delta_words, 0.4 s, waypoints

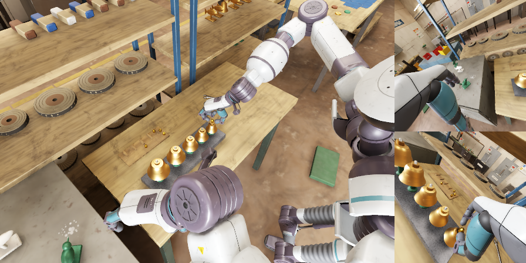R 97 879 791, 1 100 1, -94 1 33, 10, tips 24 36 133, 26 80 135, 9 54 93. L -90 555 187, 0 100 1, 99 0 -10, 119, tips 21 14 152, 30 -130 154, 6 -130 154. Base. Camera 992, 2 77 64, 100 -3 0

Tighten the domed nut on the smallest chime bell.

R left 1 up 1 tipnear 1 ccw 12 tipleft 1 open 1t500499500i500500500m500500500 L left 1 tipaway 0 B500500500
